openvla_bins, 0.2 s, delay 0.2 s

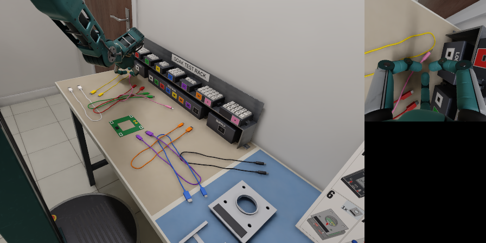R -280 -259 1155, -5 35 94, 92 -36 18, 17, tips 0 -17 136, 15 8 137, -15 8 137. Base. Camera 554, 9 -79 -60

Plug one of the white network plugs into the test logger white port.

129 128 125 130 120 122 29 128 128 128 128 128 128 128 128 128 128 128 128
